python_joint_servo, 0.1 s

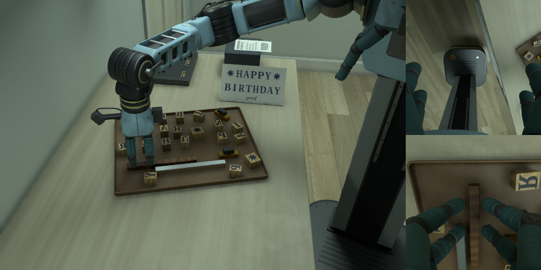R joints 36 65 -27 76 -113 95 -39, 473 -517 42, 1 0 -100, -79 -61 0, 19, tips 19 -17 131, 19 18 131, -19 17 131, -19 -17 131. L joints 125 -1 -93 71 -55 98 -16, 405 -80 326, 0 0 -100, 0 -100 0, 112, tips 19 66 131, 19 -66 131, -19 -66 131, -19 66 131. Torso joints 646. Base. Camera 1010 -82 629, -70 -37 -61, -47 88 1
right.servo_j([0.631, 1.131, -0.478, 1.323, -1.965, 1.658, -0.685])
right.gripper.move(0.019)
right.move_thumb(0.019, -0.017, 0.131)
right.move_index(0.019, 0.018, 0.131)
right.move_middle(-0.019, 0.017, 0.131)
right.move_ring(-0.019, -0.017, 0.131)
left.servo_j([2.185, -0.019, -1.624, 1.240, -0.968, 1.706, -0.286])
left.gripper.move(0.112)
left.move_thumb(0.019, 0.066, 0.131)
left.move_index(0.019, -0.066, 0.131)
left.move_middle(-0.019, -0.066, 0.131)
left.move_ring(-0.019, 0.066, 0.131)
torso.move(0.646)
base.move(0.000, 0.000, 0.000)

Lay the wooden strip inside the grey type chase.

right.servo_j([0.613, 1.115, -0.491, 1.298, -1.975, 1.625, -0.698])
right.move_middle(-0.019, 0.018, 0.131)
right.move_ring(-0.019, -0.018, 0.131)
